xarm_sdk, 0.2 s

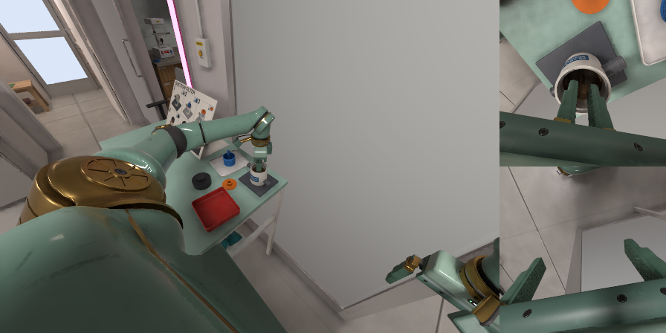R 396 -115 166, 0 0 -100, 0 100 0, 110. L 474 428 93, 0 0 -100, 66 75 0, 15. Base. Head 49 43. Camera 104 62 579, 48 55 -68, 75 -66 0
right.set_servo_cartesian([395.6, -114.7, 166.2, -180.0, -0.1, 180.0])
right.set_gripper_position(850)
left.set_servo_cartesian([474.2, 428.0, 92.9, -179.9, -0.2, 138.4])
left.set_gripper_position(115)
base.move(0.0, 0.0, 0.0)
head.move(48.7, 43.1)

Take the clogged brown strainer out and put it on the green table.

right.set_servo_cartesian([395.6, -114.8, 166.2, -180.0, 0.0, 180.0])
left.set_servo_cartesian([474.0, 427.9, 93.0, -180.0, -0.2, 138.4])
left.set_gripper_position(0)
base.move(-0.1, 0.0, 0.0)
